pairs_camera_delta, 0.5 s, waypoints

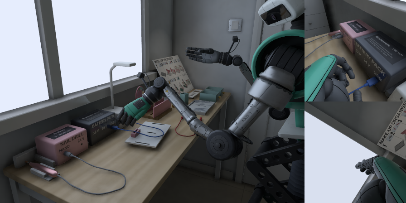R 215 -262 1111, -92 -5 -39, -36 -28 89, 96, tips 15 -12 123, 21 106 124, 4 106 125, -13 107 122, -28 104 102. L -118 86 914, -42 69 59, 64 -24 73, 14, tips 17 -27 107, 18 -67 108, 6 -43 74, -10 -40 66, -21 -39 59. Base. Camera 417, -1 -96 -29

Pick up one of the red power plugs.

R: position x=+0 y=+0 z=+0 | L: position x=+111 y=-17 z=+44 rotation rx=+14.4 ry=+28.3 rz=+15.3 grip=+1 thumb thumb_x=+0 thumb_y=+0 thumb_z=+0 index index_x=-1 index_y=+0 index_z=+0 middle middle_x=+0 middle_y=+0 middle_z=-1 ring ring_x=+0 ring_y=+0 ring_z=+0 little little_x=+0 little_y=+0 little_z=+0 | base forward=+0 left=+0 turn_left=+0.0
